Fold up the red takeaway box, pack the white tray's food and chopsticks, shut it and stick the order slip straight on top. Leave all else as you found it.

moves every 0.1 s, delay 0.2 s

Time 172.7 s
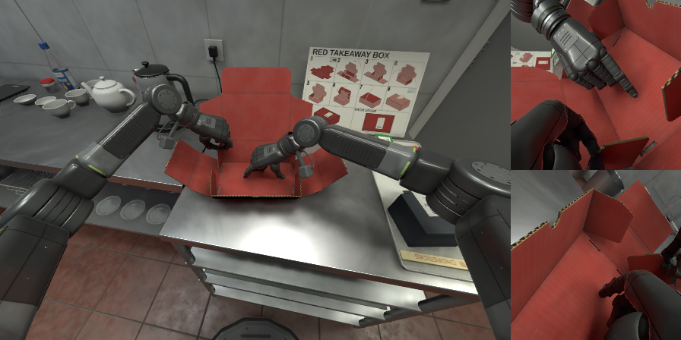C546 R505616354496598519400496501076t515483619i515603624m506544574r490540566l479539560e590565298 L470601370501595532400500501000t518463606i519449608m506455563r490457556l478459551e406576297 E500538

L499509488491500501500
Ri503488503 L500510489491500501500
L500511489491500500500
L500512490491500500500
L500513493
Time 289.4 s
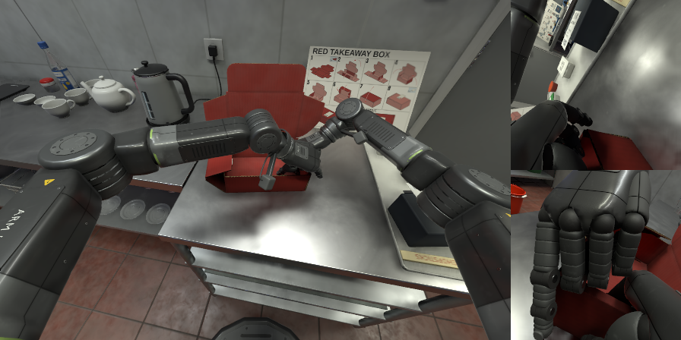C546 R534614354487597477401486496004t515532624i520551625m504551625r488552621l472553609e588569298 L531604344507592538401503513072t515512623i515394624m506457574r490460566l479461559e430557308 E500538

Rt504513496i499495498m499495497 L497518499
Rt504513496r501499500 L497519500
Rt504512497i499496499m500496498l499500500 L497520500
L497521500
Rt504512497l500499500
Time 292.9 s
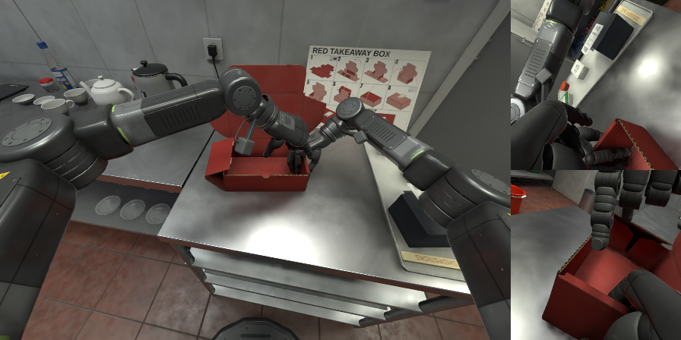C547 R534613354487597477401486496012t517527625i520553626m504555624r488556621l472555610e589569297 L518585345508596528401505512072t515512623i515394624m506457575r490460566l479461559e422549305 E500538

Rt499502500i500505499 L446481507490499495500e469502487
Rt499504500 L444488508490498496500
Rt499504500 L443492508491497496500
L442496509492497495500
L443495509492497495500
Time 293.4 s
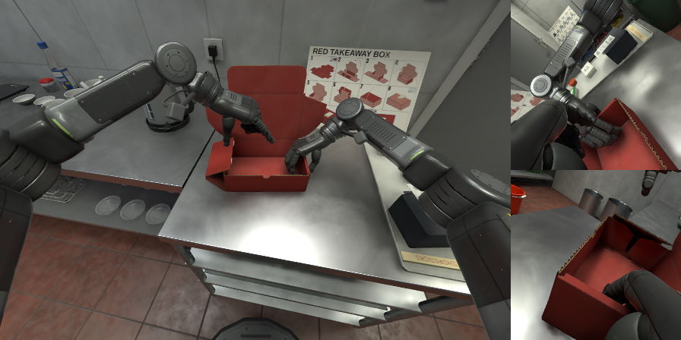C546 R534614354487597477401486496025t516525624i521566625m504565625r488566621l472567610e589569297 L494577348515598514401514508072t515512623i515394624m506457575r490460566l479461559e405551299 E500538

L443496509492497496500e480503487
Rt500501500e499497501 L447496508493497496500e484500489
Rt500502500 L465497505495498497500
L486498501498499499500
Rt500501500
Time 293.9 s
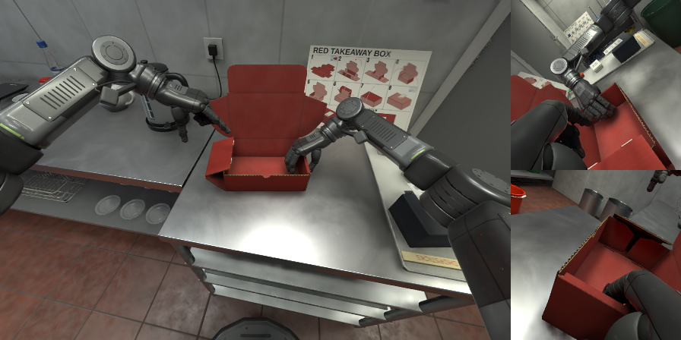C547 R534614354487597477401486496023t515527624i521566625m504565625r488566621l473568610e589569297 L464574353524597501403524500072t515512623i515394624m506457575r490460566l479461559e394554292 E500538

hold
hold
hold
L501499499
R500498497 L502498499
hold
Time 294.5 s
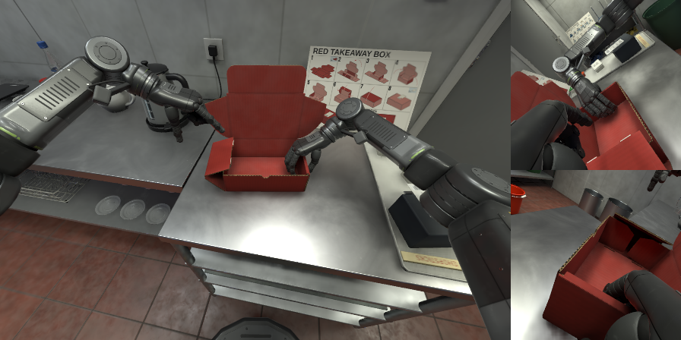C546 R534614354487597477401486496022t515529624i521566625m504565625r488566621l473568610e589568297 L463575353524597500403524499072t515512623i515394624m506457575r490460566l479461559e393554291 E500538

hold
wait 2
Li501500500m500500504r500501501
Li503500500m499497520r500502512l500501504
Li505500500m498475542r498492537l501499526
Lm498452543r497460553l497476546
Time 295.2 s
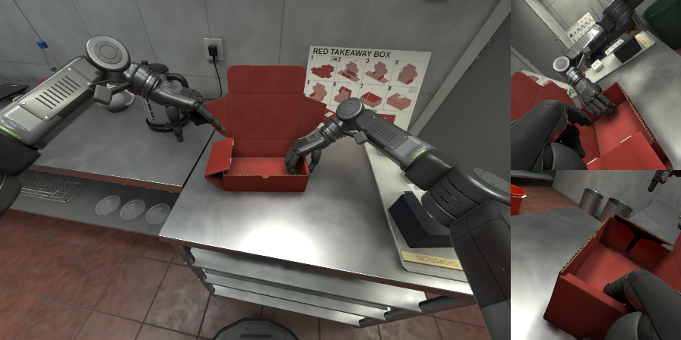C546 R534613354487597477401486496022t515528624i521566625m504565625r488566621l473568610e590568297 L463574353524597500403524499071t515512623i516395624m506457578r490460567l479461560e393554291 E500538

Lm499443527r497436540l492441538
Li501499500m500468509r498451517l491441516
Lm500482500r501476500l497465498
Lr501488498l501487495
Rt500497500i500502500m500503500r500503500l500503499 L500500499t500498501i500508502m500501499r501497498l502509503
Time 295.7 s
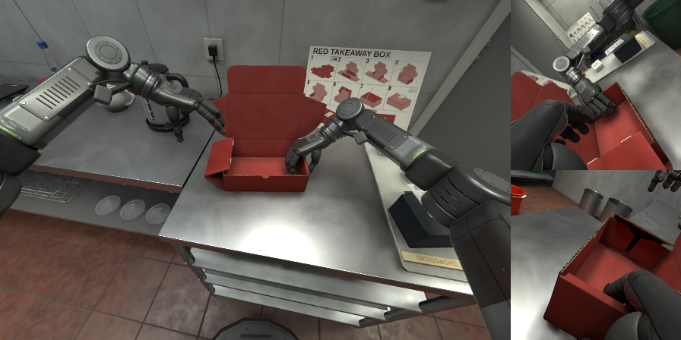C546 R534613354487597477401486496022t515528624i521566625m504565625r488566621l473568610e590568297 L463574353524597500403524499096t515512623i521394624m504400626r487403624l471405607e393554291 E500538

Rt500491500i500508500m500509500r500509500l500509499 L500502499500500499500t500492502i500514502m500510500r500506499l501510504
R501498499500501500500l500509500 L499504499500500497500t500489501i500515501m500512500r500510499l500508503
R503496500502503500500 L498505499500500496500t500487501i500511500m500512500r500511500l500507501
R505490500505506500500 L497504499500500496500i500510500m500512500r500512500
R504476499509505500500i500501500 L498504499500500497500i500504500m500505500r500510500
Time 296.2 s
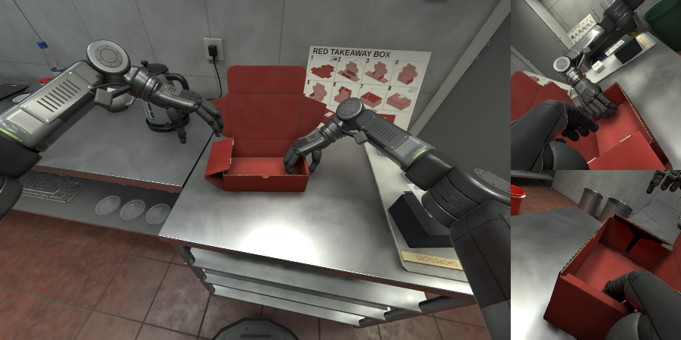C546 R534613354487597477401486496036t515522624i521572625m504573625r488573621l472575609e590568297 L463575353525597500403525499085t515506624i521407626m504405625r488404622l473410609e393555291 E500538

R502463497511502500500 L498505499500500497500t499497498i500504500m500505500r500505500
R501458497510500499500 L498505499501500496500t499493499m500503500r500502500
R502461497504499497500 L497506499500500496500t500494500i500505499m500504499r500501500
R505468500491498492500e483475513 L498506500500500496500t500499500i500501500m500501500
R507477501480498488500e463473523 L498505500500500497500t500498500i500501500m500501500
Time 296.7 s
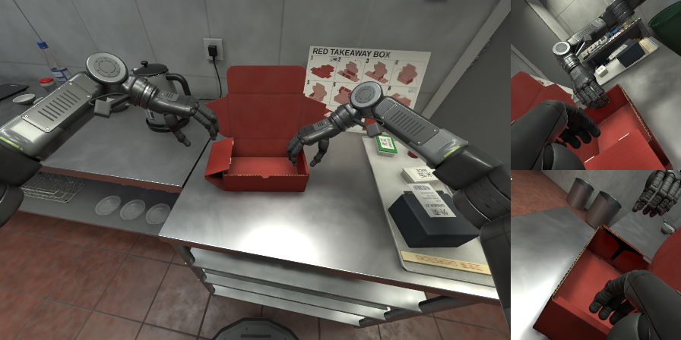C546 R536599354488599492401488500040t515520624i521574625m504574625r488575621l472577609e599564292 L462579353532595500405532499060t515492624i521417626m504417625r488416622l473416609e391559290 E500538

R505486501483499490500 L497506500500500497500t501486499i500506500m500504500
L497505499500500496500t500498500i500499500m499500500
R501498497 L499505498500500496500m500499500
L500504498501500496500
L499504499501500497500
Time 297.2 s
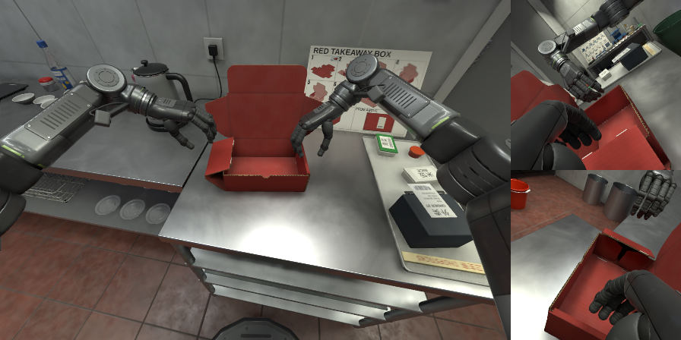C547 R538591353500596473400500499040t515520624i521574625m504574625r488575621l472577609e589555298 L461582353538592500408538499050t515485624i521420625m504419625r488417622l473416609e390562288 E500538

L497506500500500497500
L497506500500500496500
L498505499500500496500
hold
L500500499
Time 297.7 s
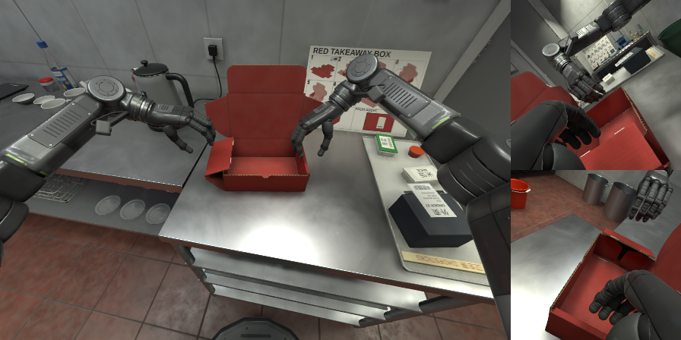C547 R538591353500596473400500499040t515520624i521574625m504574625r488575621l472577609e589555298 L460585353544590500410544500056t515489624i521417625m504418625r488417622l473416609e389566287 E500538

hold
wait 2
Rt500499500i500502500
Rt500492501i499509502m500490495r500495498l500498500
Rt500481501i497520501m501478480r500481487l503484496
Rt500475500i495525499m502472461r502466464l506467481
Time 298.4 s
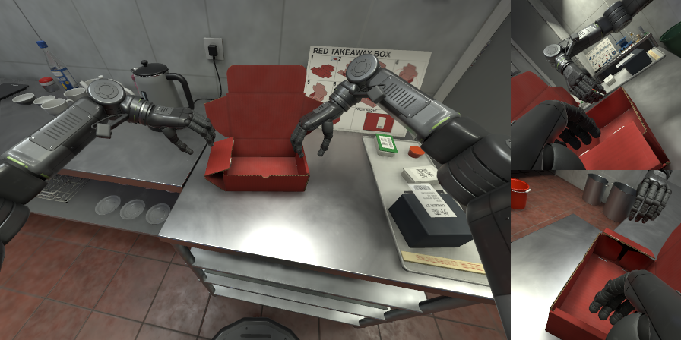C547 R538591353500596473400500499040t515519624i521575625m504574625r488575621l472577609e589555298 L460585353545589500411545499056t515489624i521417625m504418625r488417622l473416609e389567286 E500538

Rt500477498i496520497m502482457r502472456l506465460
Rm501494473r502488465l502480459
Rt500494498m500499490l500496474
Ri500502499m500499497r500500495l501501491
Rr500501495l501501496
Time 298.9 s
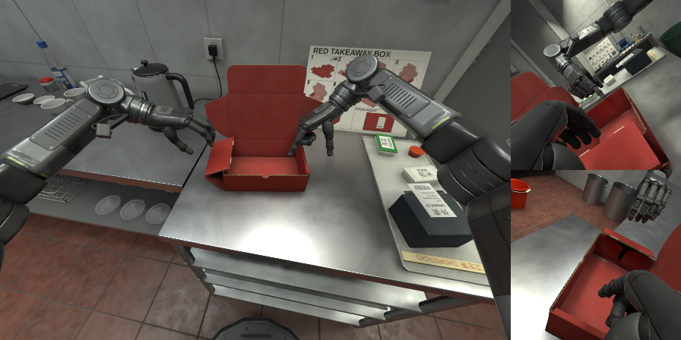C547 R538591353500596473400500499067t515492624i516603625m506544580r490539579l479538579e589555298 L460585353545589500411545500056t515489624i521417625m504418625r488417622l473416609e389567286 E500538

hold
R501500499
R501508499l500500499
R500518498
R500524498
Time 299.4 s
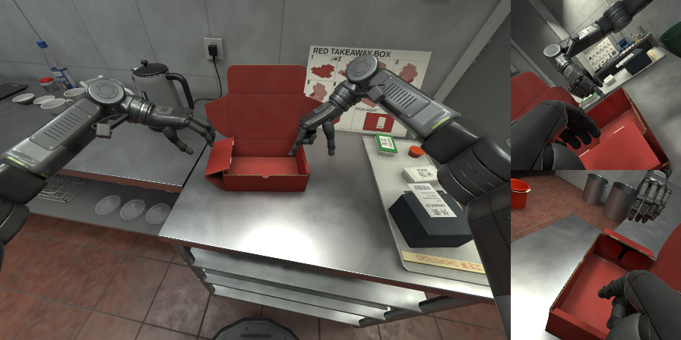C547 R538591353500596473400500499070t515488623i516602625m506543575r490540566l479539560e589555298 L460585353545589500411545500056t515489624i521417625m504418625r488417622l473416609e389567286 E500538

R500524498
R501519499
R500513499500500500500
R500510499
R500510498
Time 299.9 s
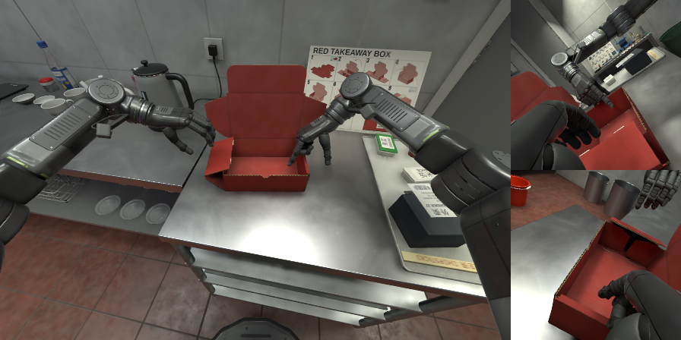C547 R538601353500596473400500499070t515488623i516602625m506543574r490540566l479539560e590560298 L460585353545589500411545499056t515489624i521417625m504418625r488417622l473416609e389567286 E500538

R501510498m500501502
R502510499m500501503
Rm500501504
Rr500500501
Rm500501505
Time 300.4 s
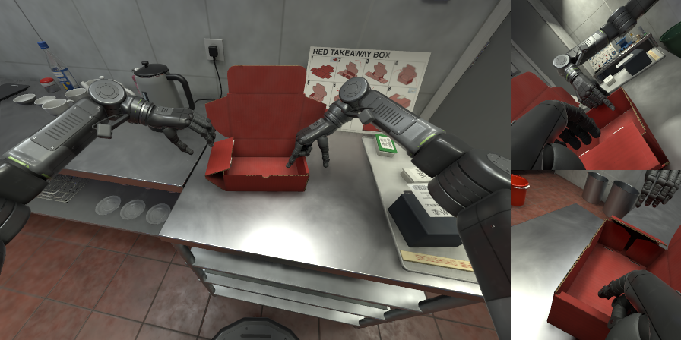C546 R538603354499597474400499499070t515488623i516602625m506543571r490540565l479539560e590562299 L460586354545589501411545500056t515489624i521417625m504418625r488417622l473416609e389567287 E500538

hold
Rm500501506
L502498501
Rm500502507
hold
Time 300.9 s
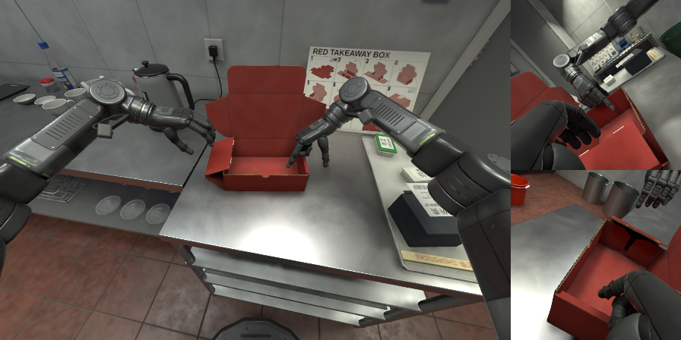C546 R538603354499597475400498498070t515488623i516602625m506543572r490540566l479539560e590562299 L460586354545589500411545500056t515489624i521417625m504418625r488417622l473416609e390567288 E500538

Rm500502507
Rm500502507
Rm500502508
hold
hold
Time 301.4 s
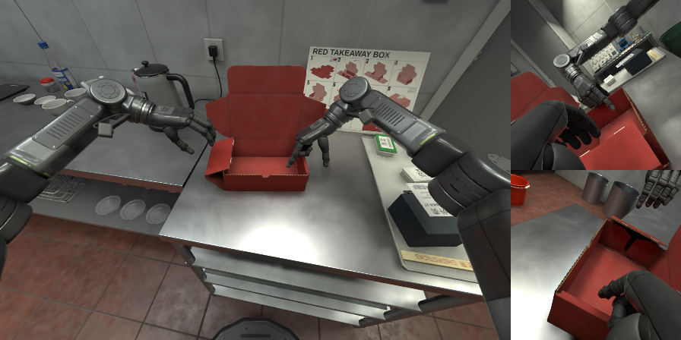C546 R538603354499597475400498498070t515488623i516602625m507543573r490540566l479539560e590562299 L460585354545589501411545500056t515489624i521417625m504418625r488417622l473416609e390567288 E500538

hold
Rm499502507
hold
hold
Rm500502507 L503508501500500496500
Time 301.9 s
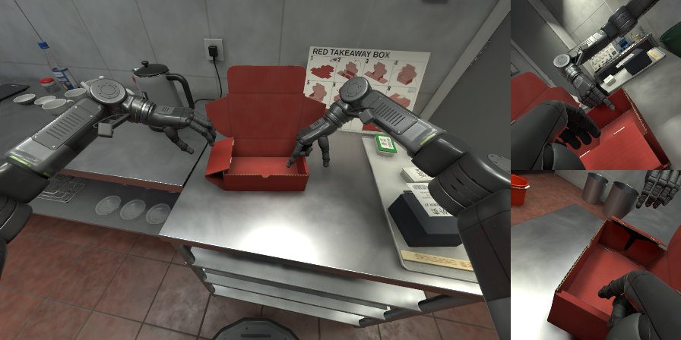C546 R538603354499597475400498499070t515488623i516602625m506543574r490540566l479539560e590562299 L460585354545589501411545500056t515489624i521417625m504418625r488417622l473416609e390567288 E500538

R501510498 L505517501500501492500
L507524502500501490500e504519499
L508522502500501490500e505517499
L509518501500501492500
L511514500500500494500
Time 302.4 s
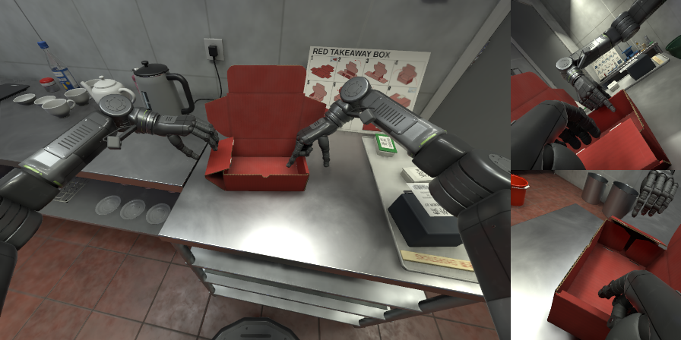C546 R538603354498597475400498499070t515488623i516603625m506543574r490540566l479539560e590562299 L462591355553585500415553500056t515489624i521417625m504418625r488417622l473416609e391572287 E500538

L512511500500500496500
L513510499500500497500
L514507500500500500500
L515504500500500504500
L517499500500500509500
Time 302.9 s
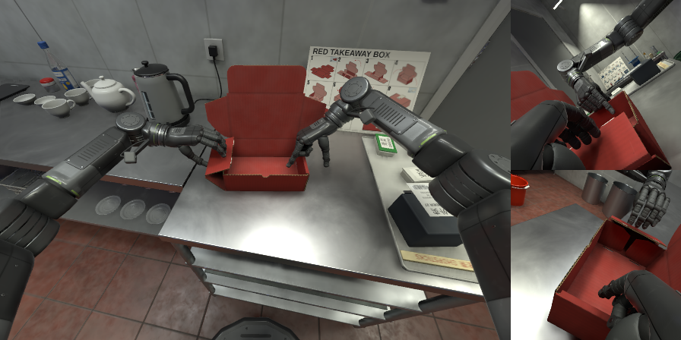C546 R538603354498597475400498499070t515488623i516603625m506543574r490540566l479539560e590562299 L468598355561579499421561501056t515489624i521417625m504418625r488417622l473416609e394578287 E500538

L518496499500500512500
L518494499500500513500
L518494500500500512500
Rm500502506 L518495500501500510500
L517496500501500508500t500498500e508486509
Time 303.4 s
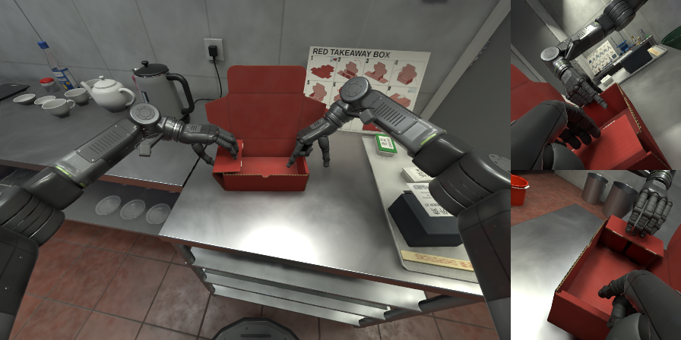C546 R538603354498597475400498499070t515488623i516603625m506543574r490540566l479539560e590562299 L476598355547588499412547501057t515490624i521417625m504418625r488417622l473416609e396574291 E500538

L511497499500500505500
L506498499t500497500
hold
hold
Lt501497500
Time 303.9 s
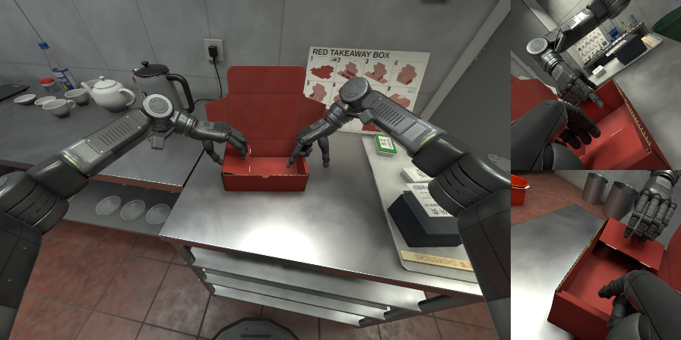C546 R538603354498597475400498499070t515488623i516603625m506543574r490540566l479539560e590562299 L481598355538592500408538501057t515490624i521417625m504418625r488417622l473416609e400569295 E500538

hold
Lt501496499
L500500499
Rm499502505
Lt501497500
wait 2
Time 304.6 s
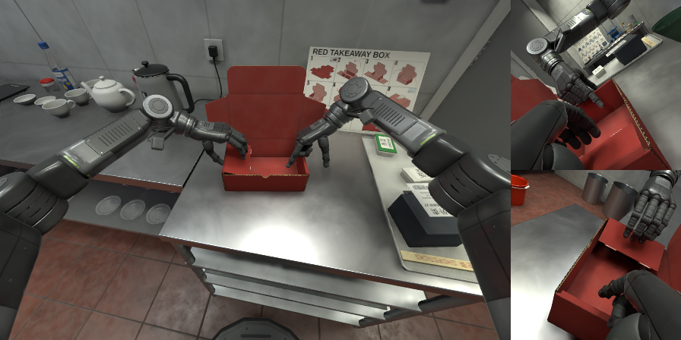C546 R538603354498597475400498499070t515488623i516603625m506543574r490540566l479539560e590562299 L481598355538592500408538501055t515488624i521417625m504418625r488417622l473416609e399569294 E500538

Lt501498501
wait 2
Lt501499500
hold
Rm501502506
L500501500t500499500i500502500m500502500r500502500l500502500
L500507500500500502500t500500499i500505500m500505500r500505500l500505500
L501514500500500504500t499500500
L501518500500500507500t499500500i500505500m500505500r500505500l500505500
L501518500500500510500t500499500i500505500m500505500r500505500l500505500
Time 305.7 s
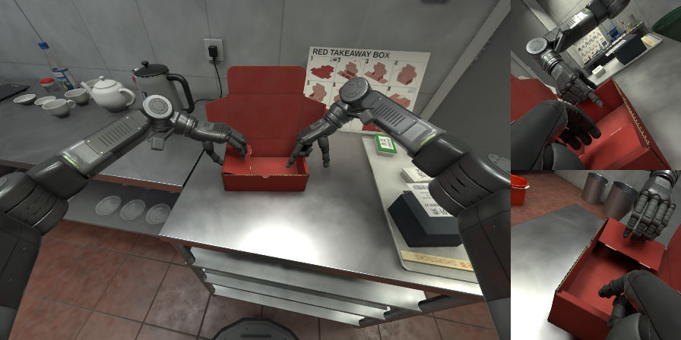C546 R538603354499597475400498499071t515488623i516604624m507543574r490540566l479539560e590562299 L481599355538593500407538501053t515488624i521420625m504420625r488419622l473418609e400569294 E500538

L500517500500500512500t500499500i500505500m500499500r500505500l500505500
L500517500501500512500i500505500m500498500r500505500l500505500
L498517500501500510500t501494500i500502500m500502500r500505500l500504500
Rm499501506 L497515500500500507500t501491500i500502500
L496512500500500505500t501492499i500503499m500505499r500503500l500502500
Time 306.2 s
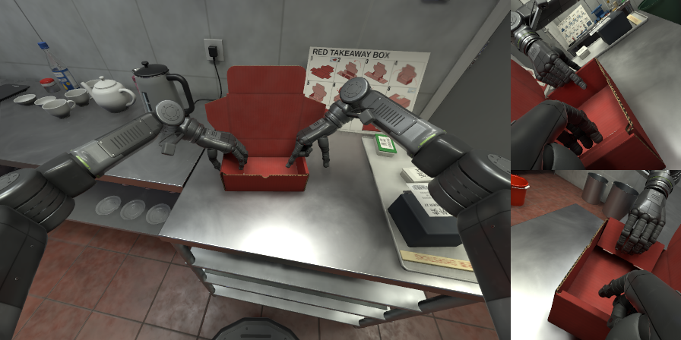C546 R538603354498597475400498499071t515488623i516604624m507543574r490540566l479539560e590562299 L480607355524597500403524501048t515488624i521426625m504424625r488426622l473425609e402568296 E500538

L497509500500500504500t500493499i500505499m500504499r500501500l500504500
L497505499t500493499i500506499m500505500r500501500l500504500
L497502499t500493499m500504500r500501500l500503500
Rm500502505 L497500500t500493499i500505499m500504500r500502500l500503500
L498500500t500493499i500506499m500504499l500503500
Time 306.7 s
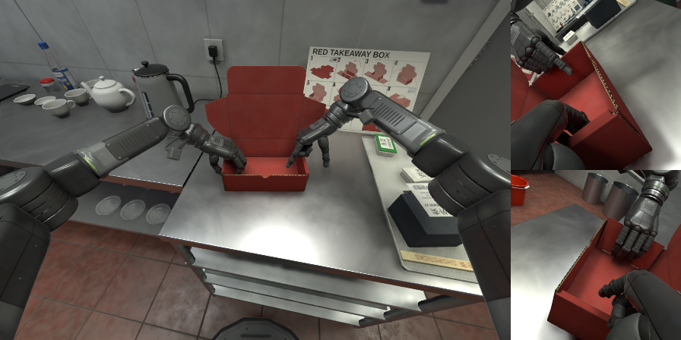C546 R538603354498597475400498499071t515488623i516604624m506543574r490540566l479539560e589562299 L479613355513599500401513501031t516477623i521431625m504430624r488431622l472431609e403569297 E500538

L498499500t500493499i500507499m500504499r500502499l500503500
L498499500t500493498i500507499m500504499l500503500e498497500
L498499500t501492498i500507499m500504500r500502500l500503500e498496500
L498499500t501491498i500506499m500504500l500503500
Lt501491498i500506499m500504500l500503500
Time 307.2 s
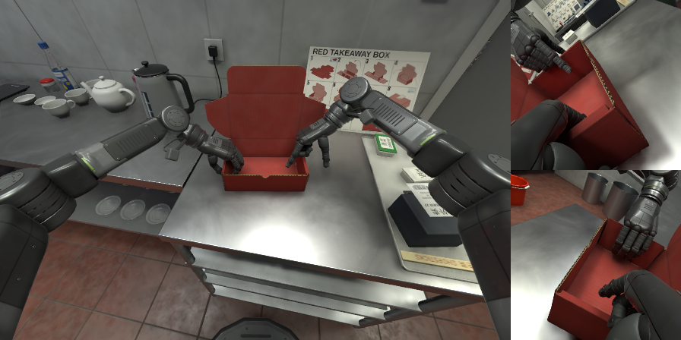C546 R538603354498597475400498499071t515488623i516604624m506543574r490540566l479539560e590562299 L477614355513599500401513501017t516469622i521438624m504436624r488433621l472436609e402568296 E500538

L499499499t500490497i500507498m500504499r500502500l500503500
Lt500489497i500508498m500504499l500503500
Rm500501506 L499499500t501488496i500508498m500504499r500502499l500503500
Lt501487496i500508498m500504500r500502499
L499499500t501486495i499509497m500504499l501502499
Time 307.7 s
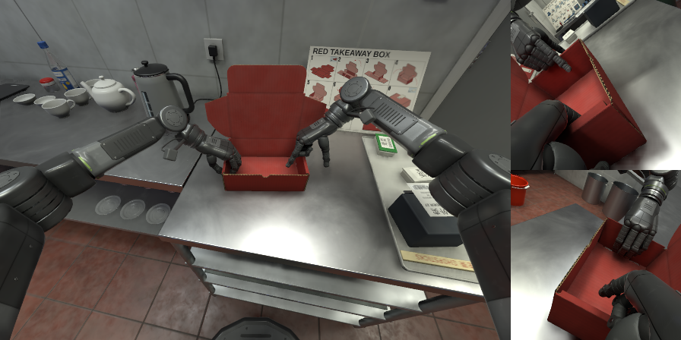C546 R538603354498597475400498499071t515488623i516604624m506543574r490540566l479539560e590562298 L476614355513599500401513501007t516464622i521443624m504442623r488436621l472441609e402568296 E500538

Lt502484494i499510496m500505498l501503499
Lt502482493i499512496m500506498l501502499
Rm500501505 Lt502482493i499513496r500501500
Lt502480492i499514495m501507498
Lt502479491i499515494m501508497
Lt503477490i500516493m501509496r500501500
hold
Lt503475489i500517493m500510496r500501500
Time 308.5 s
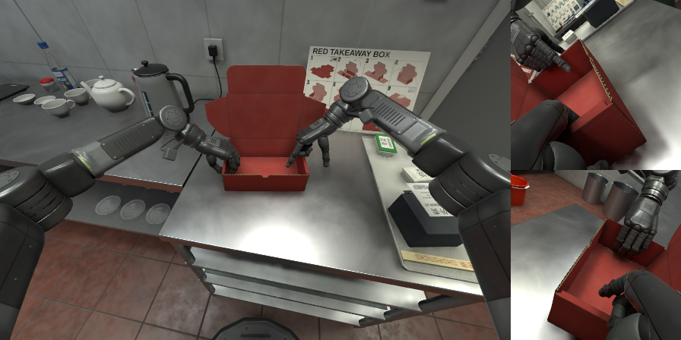C546 R538603354499597475400498499071t515488623i516604624m506543574r490540566l479539560e590562299 L476614355513599500401513501004t516462622i520444625m504444625r488438620l472442609e402568296 E500538

Lt503474488i498518492r500501500
hold
Lt503472486i498519491m501511495r500502500
hold
hold
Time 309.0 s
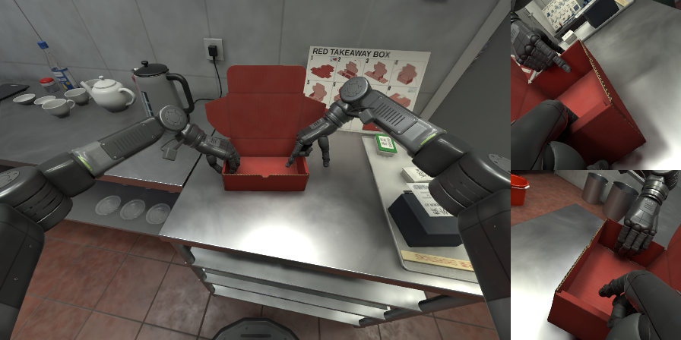C546 R538603354499597475400498499071t515488623i516604624m506543574r490540566l479539560e590562299 L476614355513599500401513501003t515462622i518444625m504444625r488440620l472442609e402568296 E500538

Lt502471486r500502500
hold
L499500498t502470485i491519491r500502500l500501500
hold
hold
Lt504471486i499519491r500503499l502502500
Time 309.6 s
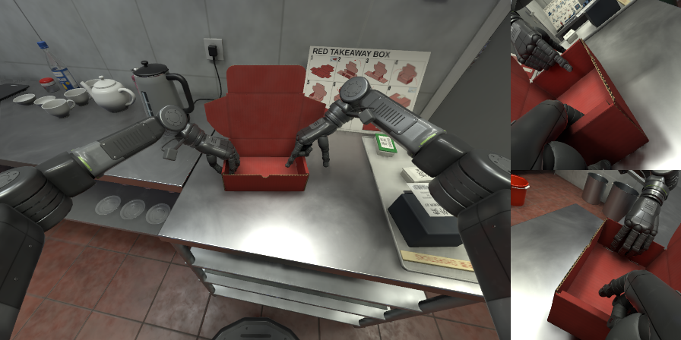C546 R538603354499597475400498499071t515488623i516604624m506543574r490540566l479539560e590561299 L476614355513599500401513501003t517463623i526445625m505445625r488443621l473442609e401568296 E500538

hold
hold
hold
hold
Rm499502505 Lt503471486i497520491m500511494l499501499
hold
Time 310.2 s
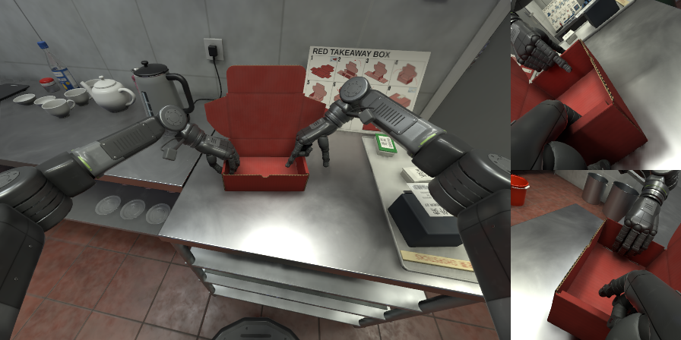C546 R538603354499597475400498499071t515488623i516604624m506543574r490540566l479539560e589562299 L476614355513599500401513501003t517463623i523445625m505444625r488443621l474442609e402568296 E500538

hold
R501500498 Lt503474488i501517492l501501500
R501490498m500501505 Lt502481492i502514494m500509495r500501500l501500500
R500478498e498486502 L499499501498499500500t501486495i501511495m500507496
R498468497m501500499e499481501 L499499500496499500500t500489496i499510496m500506497r501500500
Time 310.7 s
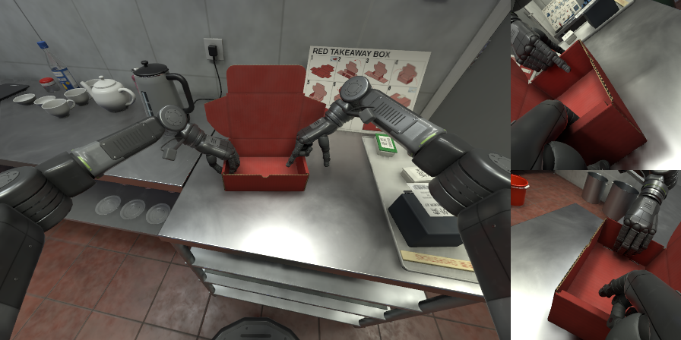C546 R538603354499597474400499499071t515488623i516604624m505544575r490540566l479539560e589561299 L476614355513599500401513502003t516463623i519445625m505444625r488443621l472442609e401568296 E500538

R493464495502501500500m501499497 L500499499494500500500t500491497i499509496
R484466493505500500500m501499496 L501499499494500500500t500492498i500508498m500505498
R467476491510498501500 L501499500494500500500t500493499i500507498r499500500
R452488489515496502500m500500499 L501499500494500500500t500494498i500506498r499499500
R442496487518495502500e496499502 L500500500494500500500t500494498m500504498
